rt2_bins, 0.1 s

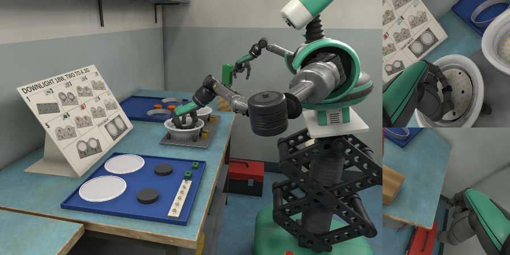R 383 -519 899, 1 -1 -100, 99 -17 1, 35, tips 15 13 125, 15 81 125, 6 43 74, -10 40 66, -22 39 59. L 545 172 812, 6 -1 -100, -100 -5 -6, 2, tips 18 -34 106, 20 -56 108, 7 -45 63, -10 -43 56, -22 -41 51. Base. Camera 263 1178 1229, 22 -91 -36, -97 -24 0

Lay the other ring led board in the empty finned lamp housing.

0 128 128 128 128 128 128 162 128 128 128 128 128 128 128 128 128 128 128 128 128 128 128 128 128 127 128 128 128 255 128 128 128 128 128 128 128 128 128 128 128 128 128 128 128 128 128 128
